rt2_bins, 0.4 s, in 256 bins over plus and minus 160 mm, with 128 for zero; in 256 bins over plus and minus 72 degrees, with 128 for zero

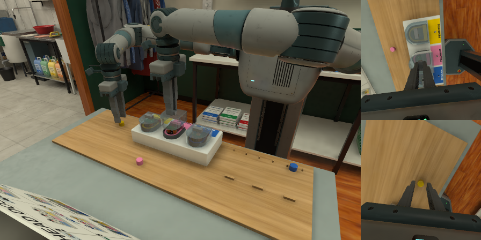R 505 -476 902, 0 0 -100, -93 -37 0, 36. L 498 -204 1010, 0 0 -100, -99 -12 0, 12. Camera 971 186 1327, -69 -52 -50, -59 81 -3

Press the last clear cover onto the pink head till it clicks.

0 128 128 128 128 128 128 184 128 127 120 128 128 128 255
